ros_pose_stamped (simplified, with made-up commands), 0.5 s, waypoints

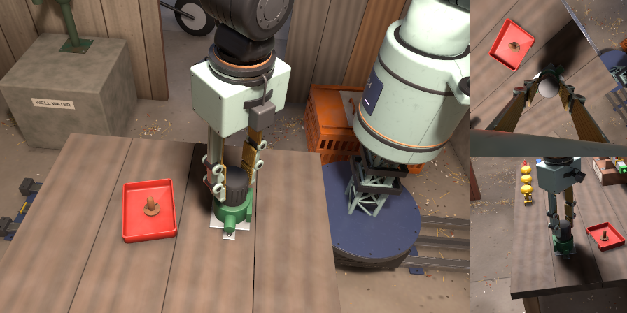R 528 513 103, 0 0 -100, -74 -67 0, 56. Camera 521 946 620, 1 -69 -73, -100 -7 5
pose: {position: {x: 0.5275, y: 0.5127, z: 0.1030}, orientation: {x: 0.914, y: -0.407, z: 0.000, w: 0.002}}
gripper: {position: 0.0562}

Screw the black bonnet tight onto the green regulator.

pose: {position: {x: 0.5275, y: 0.5127, z: 0.1030}, orientation: {x: 0.828, y: -0.561, z: -0.001, w: 0.002}}
gripper: {position: 0.0424}
